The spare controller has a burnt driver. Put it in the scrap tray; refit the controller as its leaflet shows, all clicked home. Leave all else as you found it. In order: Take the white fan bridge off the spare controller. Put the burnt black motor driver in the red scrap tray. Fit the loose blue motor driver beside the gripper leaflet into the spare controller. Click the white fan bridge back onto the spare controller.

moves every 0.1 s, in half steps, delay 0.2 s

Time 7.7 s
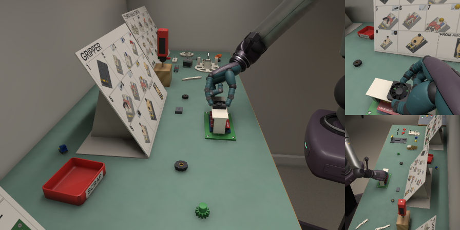C528 R535583429494574433400500509022t515522624i514571625m506545563r490542556l478542551e604483418

hold
hold
hold
R540502495
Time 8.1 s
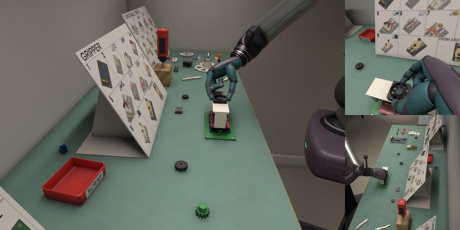C528 R536579429494574433400500509022t515522624i514571625m506545563r490542556l478542551e608482416

R581504493
R612510491498498501500
R613516488
R580530491498498501500
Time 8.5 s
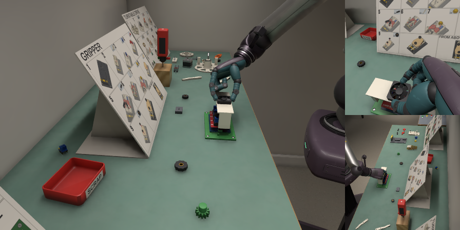C528 R541579429494574433400500509022t515522624i514571625m506545563r490542556l478542551e611481416

R543538496
R515538499
R504530500t500512498i502488498r500501500
Rt500504499i501496499r500501500
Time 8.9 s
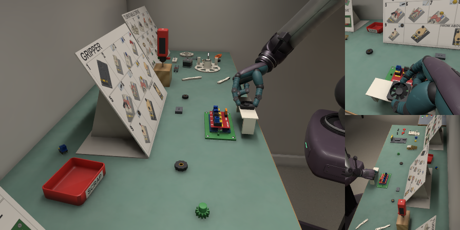C528 R556584427493574433400499508022t515522624i514571625m506545563r490542556l478542551e616480415

R502506499t500499500i500501500r500499500
Rt501497500i500503500r500499500
Rt501495500i500505500
Rt500491500i500509500m500499505r500499504l500498504
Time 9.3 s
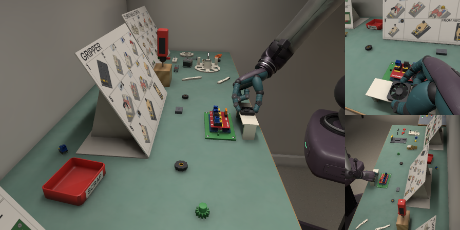C528 R556587427494574433400499508023t514520624i515572625m506545563r490543556l478542551e611481417

Rt500493500i500507500m500498507l500499503
Rt500497500i500504500m500498507r500499507l501498506
Rm500500506l501499502
Rm500500504r500500504l500500502
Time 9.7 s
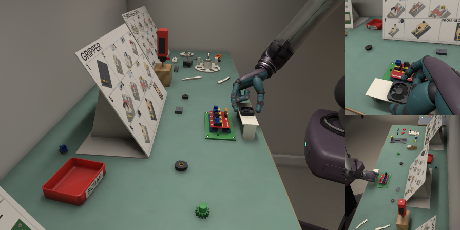C528 R556587427494574433400499508034t515513625i515580625m506544567r490541559l478540553e611481417

Rm500500503r500500502l500500502
Rm500500502r500500502
hold
Rr500500501l500500502
